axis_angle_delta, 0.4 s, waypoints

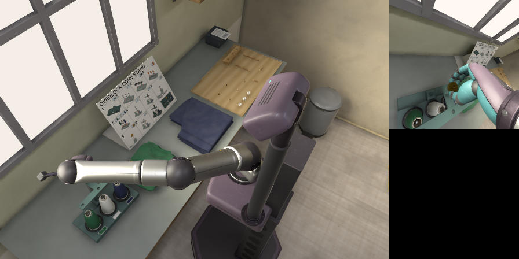R 571 392 264, -1 1 -100, 71 -70 -2, 20, tips 9 28 124, 24 62 125, 3 64 125, -10 43 56, -22 42 51. Base. Camera -122 676 1363, 32 -51 -79, -84 -54 1

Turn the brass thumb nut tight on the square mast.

position: -0.1 0.0 0.0; rotation: 0.01 0.00 1.00 4.4; gripper: 0.5; thumb: 1.6 3.9 -1.8; index: -0.3 -1.8 -0.7; middle: 0.2 -2.0 -0.9; ring: 0.0 -0.1 0.1; little: 0.0 0.0 0.0
base: 0.0 0.0 0.0
